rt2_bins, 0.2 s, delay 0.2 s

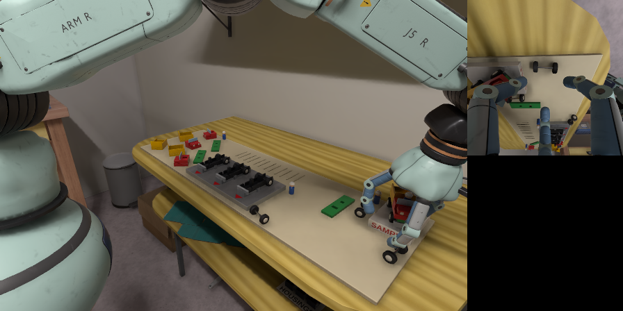R 459 -400 77, 1 24 -97, -85 51 12, 66, tips 0 -41 147, 36 21 147, -35 20 146. Base. Camera -1 -508 384, 59 69 -41, 75 -66 -2

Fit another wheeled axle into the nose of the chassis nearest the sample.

0 128 128 128 129 128 127 135 128 128 128 128 128 128 128 128 128 128 128 128
